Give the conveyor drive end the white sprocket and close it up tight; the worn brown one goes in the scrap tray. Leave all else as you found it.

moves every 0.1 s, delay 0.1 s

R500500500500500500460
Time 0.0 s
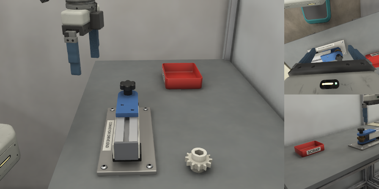C526 R464556411500600500519500598110e385463376

R506501501500510500460
R517502502500525500460
R526503503500537500460
R530504504500544500460
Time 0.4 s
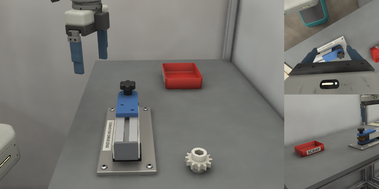C526 R468556412500600500543500590095e389463377

R531504504500547500465
R532506504500548499500
R529510503500547499500
R524515503500546499500
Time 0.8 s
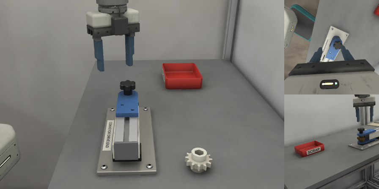C526 R483560414500600500595501533055e404466382

R515517502500533499500
R506516501500515500500
R500510500
hold
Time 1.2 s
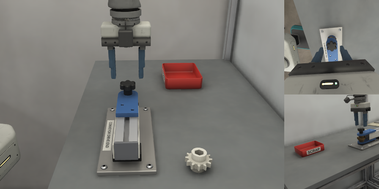C526 R487566415499600499600501502055e409468384

hold
hold
R500500500
R500502500
R500511500
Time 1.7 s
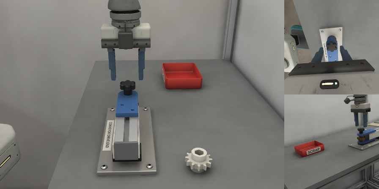C526 R487566415500600500600500503055e409468384

R500519500
R500519500
R500514500
hold
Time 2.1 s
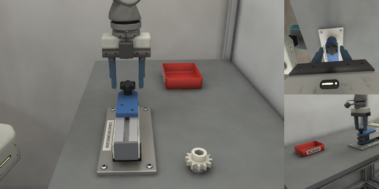C526 R487572415499600500600501503055e412469385

R500501500501500499500
R500500500501500499460
R500500500500500500460
R500500500500500500460
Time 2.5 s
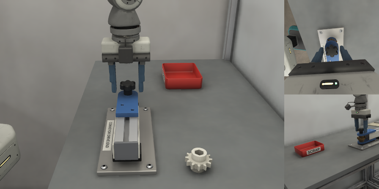C526 R487574415500600500600500503055e412470385

R499499500500500500460
R499499500500500500460
R499500500500500500462
hold
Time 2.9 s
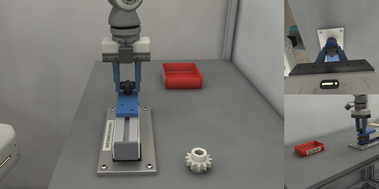C526 R488574415500600500600500503037e412470385

hold
R500500500500476500500
R500499500499451500500
R500499500499442500500
R500499500499442500500
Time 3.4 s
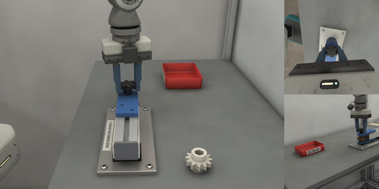C526 R488574415500600501593500538037e412470385

R500499500499442500500
R500499500499442500500
R500499500499442499500
R500500500499442499500
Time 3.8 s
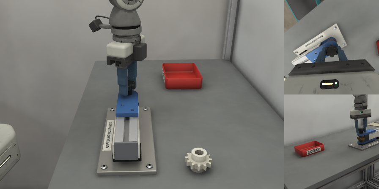C526 R488574415499600501531500595037e413470385

R500500500499442499500
R500500500499442499500
R500500500500442499500
R500500500500442499500
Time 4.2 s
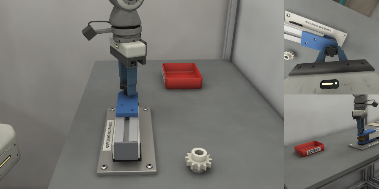C526 R488574415499600500447499585037e413470386

R500500500500442499500
R500499500500442499500
R500499500500442499500
R500499500500442499500
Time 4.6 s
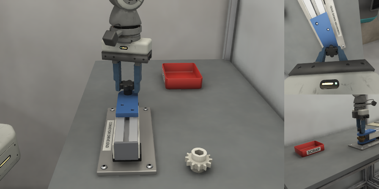C526 R487574415499600500401499514037e413470386

R500499500500442499500
R500499500500442499500
R500499500500442499500
R500499500500442499500
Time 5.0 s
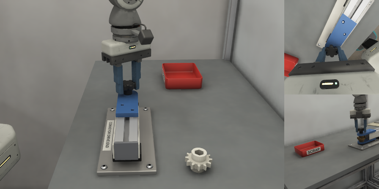C526 R487574415499600499426499433037e413470386

R500499500500442500500
R500499500500446500511
R500499500501466500500
R500500500501488500500
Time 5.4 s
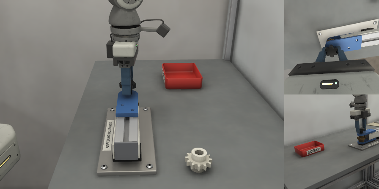C526 R487574415500600499502499400037e412470386

hold
R500500500500500500500
hold
hold
R500500500500525500500
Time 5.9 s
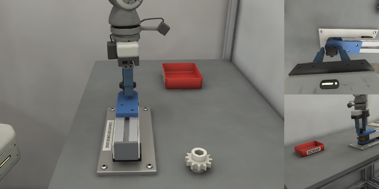C526 R488574415500600500513500401048e412470385

R500500500500549500500
R500500500500557500500
R499500500500558500500
R499500500500558500500
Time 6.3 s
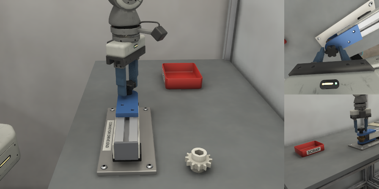C526 R488574415500600500447500415048e412470386

R500499500500558500500
R500499500500558500500
R500500500500559500500
R500500500500559500500
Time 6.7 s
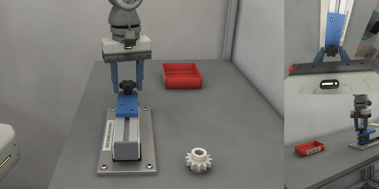C526 R487574415500600500401500486048e412470385

R500500500501558500500
R500500500501558500500
R500500500500558500500
R500500500500558501500
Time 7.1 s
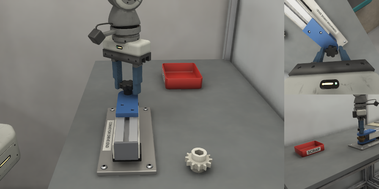C526 R487574415500600500427500568048e412470385

R500499500500558500500
R500499500500558500500
R500500500501558500500
R500500500501558500500
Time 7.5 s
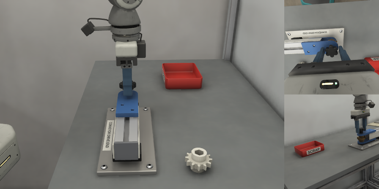C526 R487574415500600500505500600048e412470386

R500500500500558500500
R499500500500558500500
R500500500500558500500
R500499500500558500500
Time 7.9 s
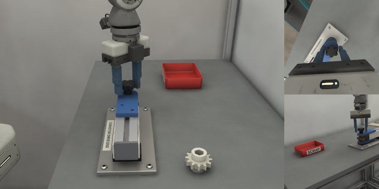C526 R487574415500600500580500560048e412470385

R500500500500558500500
R500500500501559500500
R500500500501555500460
R500499500500534500460
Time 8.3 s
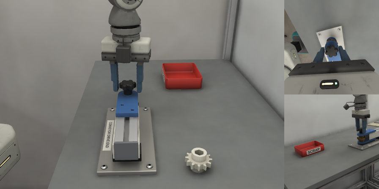C526 R487574415500600500595500468048e412470385

R500500500500512500460
R500500500500501500460
hold
hold
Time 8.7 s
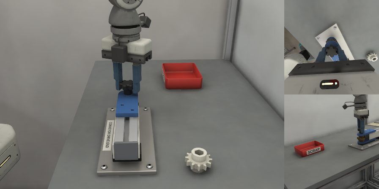C526 R487574415500600500591500458037e412470385

R500500500500496500500
R500500500500476500500
R500500500500454500500
R500500500500444500500
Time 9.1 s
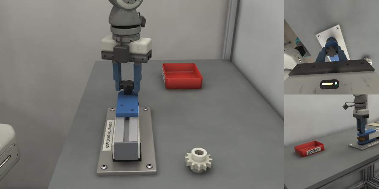C526 R488574415500600500598500482037e412470385

R500500500500442499500
R500500500500442499500
R500500500500442499500
R500500500500441499500
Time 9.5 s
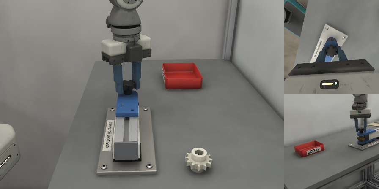C526 R488574415500600500577500564037e412470385

R500500500500441499500
R500500500500442499500
R500500500500442499500
R500500500500442499500
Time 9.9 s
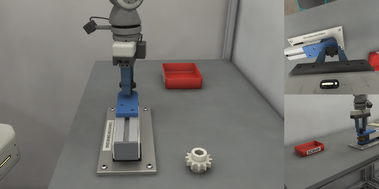C526 R488574415499600500500500600037e413470385

R500500500500442499500
R500500500500441499500
R500500500500441500500
R500500500500442500500
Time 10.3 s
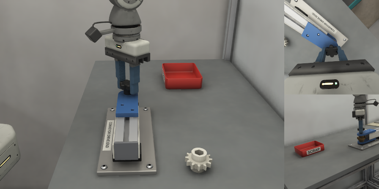C526 R488574415499600500423500564037e413470386

R500500500500442500500
R500500500500442500500
R500500500500442500500
R500500500500442500500
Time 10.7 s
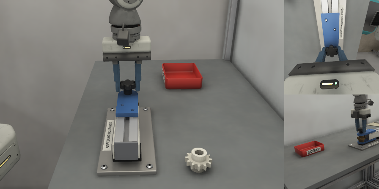C526 R487574415500600500402500482037e413470386

R500500500500442500500
R500500500500441500500
R500500500500441500500
R500500500500442500500
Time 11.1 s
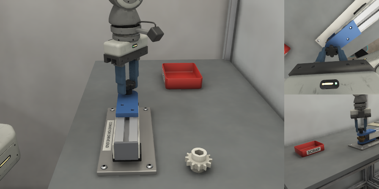C526 R487574415500600500452500412037e412470386

R500500500500446500511
R500500500500466500500
R500500500500488500500
hold
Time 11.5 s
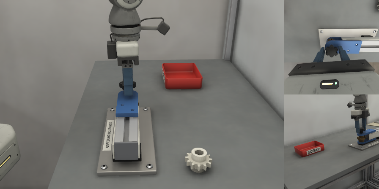C526 R488574415500600500512500401048e412470385

hold
hold
R500500500500525500500
R500500500500549500500
R500500500500558500500
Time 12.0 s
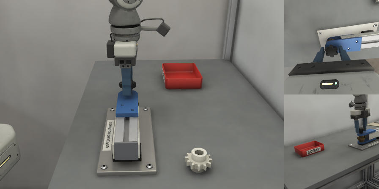C526 R488574415500600500487500401048e412470386

R499499500500559500500
R499499500500559500500
R500500500500559500500
R500500500500559500500
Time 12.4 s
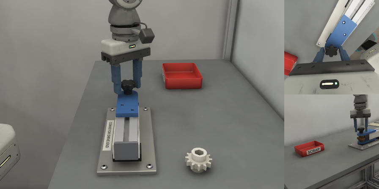C526 R487574415500600500415500447048e412470385

R500500500500559500500
R500500500500559500500
R500500500500559500500
R500500500500558500500
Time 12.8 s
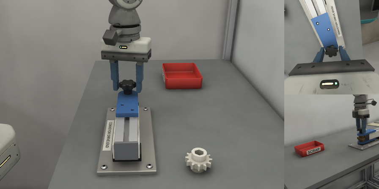C526 R487574415500600500405500533048e412470386

R500499500500558500500
R500500500500559500500
R500500500501559500500
R500500500501559500500
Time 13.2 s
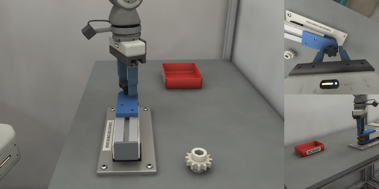C526 R487574415500600500465500594048e412470386

R500499500500559500500
R500500500500559500500
R500500500500559500500
R500500500500559500500
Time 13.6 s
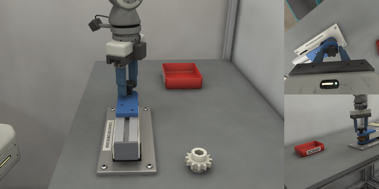C526 R487574415500600500551500586048e412470385

R500500500500559500500
R500500500501559500500
R500499500501558500500
R500499500500558500500
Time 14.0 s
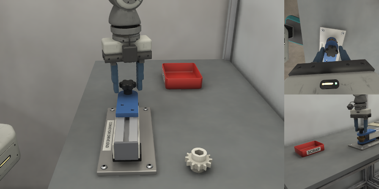C526 R488574415500600500599500514048e412470385

R500500500500555500460
R499500500500535500460
R499500500500512500460
R500500500500501500460
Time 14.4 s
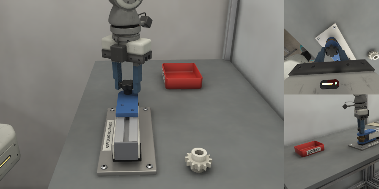C526 R487574415500600500588500452038e412470385

R500500500500500500490
R500500500500500500490
R500500500500496500490
R500500500500475500500
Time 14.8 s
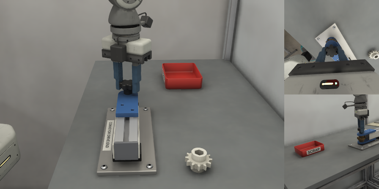C526 R487574415500600500589500454037e412470385

R500500500500453500500
R500500500500443500500
R500500500500441500500
R500500500500441500500
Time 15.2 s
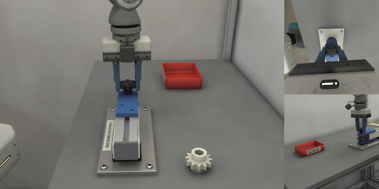C526 R488574415500600500598500520037e412470385

R499500500500441500500
R499500500500441499500
R499500500500441499500
R499500500500441500500
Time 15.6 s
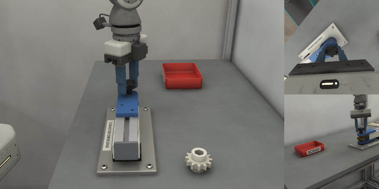C526 R488574415500600500546500589037e412470385

R499500500500441500500
R499500500500441499500
R499500500500441499500
R499500500500441500500
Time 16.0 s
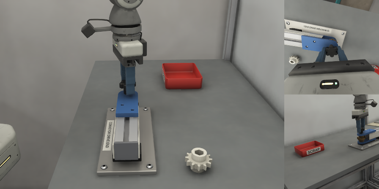C526 R488574415500600500460500592037e412470385

R499500500500441500500
R499500500500441499500
R499500500500441499500
R499500500500441499500
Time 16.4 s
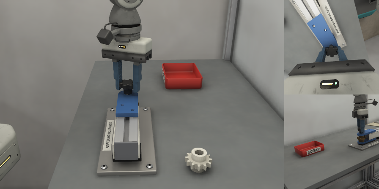C526 R488574415499600500404499527037e412470385

R500500499500441499500
R500500499500441499500
R500500500500441499500
R500500500500441499500
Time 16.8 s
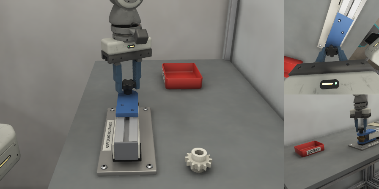C526 R487573415499600500418499442037e412470385

R500500500500441499500
R500500500500441499500
R500500500500445499511
R500500500500466500500
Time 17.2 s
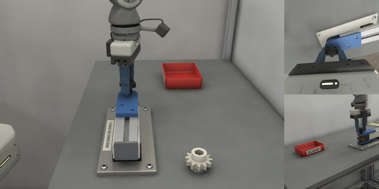C526 R487573415500600500492500400037e412470385

R500500500500488500500
hold
hold
hold
R500500500500525499500
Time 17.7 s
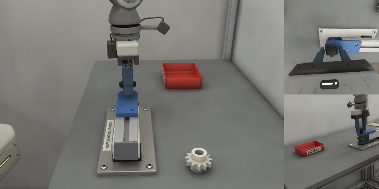C526 R487573415500600500513500401048e412470385

R500500500500549499500
R500499500501557500500
R500499500501558500500
R500500500500559500500
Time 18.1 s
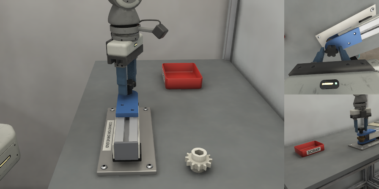C526 R487573415500600500457500410048e412469385

R500500500500558500500
R500500500500558500500
R500500500500558500500
R500500500500558500500
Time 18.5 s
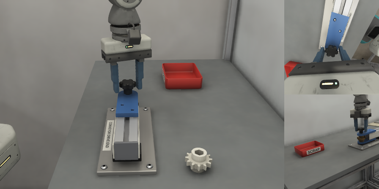C526 R487573415500600500403500476048e412469385

R500500500500558500500
R500499500501559500500
R500500500501559500500
R500500500500558500500
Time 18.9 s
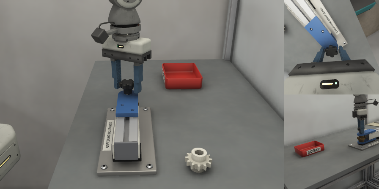C526 R487573415500600500420500560048e412470385

R500500500500558500500
R500499500501558500500
R499499500501558500500
R500500500500558500500
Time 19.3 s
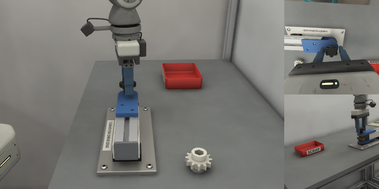C526 R488573415500600500495500600048e412470385

R500500500500558500500
R500500500501558500500
R500500500501559500500
R500500500500559500500
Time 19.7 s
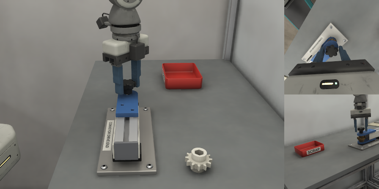C526 R487573415500600500573500568048e412469385

R500500500500558500500
R500500500500558500500
R500499500501554500460
R500500500501534500460
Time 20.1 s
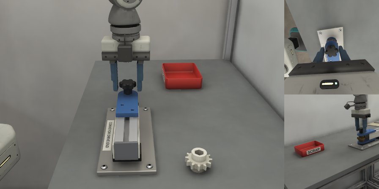C526 R487573415500600500599500486048e412470385

R499500500500512500460
R500500500500502500461
hold
hold
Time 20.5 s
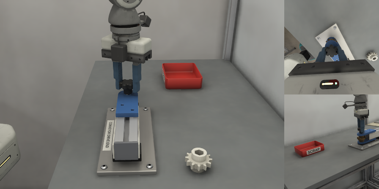C526 R487573415500600501590500457037e412469385

R500500500500495500500
R500500500500475500500
R500500500499454500500
R500500500499444500500
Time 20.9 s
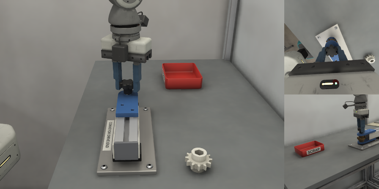C526 R487573415500600501596500472037e412470385

R500500500500442500500
R500500500500442500500
R499500500499441500500
R499500500500441500500
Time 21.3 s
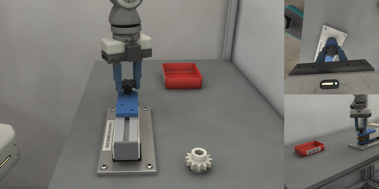C526 R488573415500600501584500554037e412470385

R499500500500442500500
R499500500500442499500
R499500500500442499500
R499500500500442500500
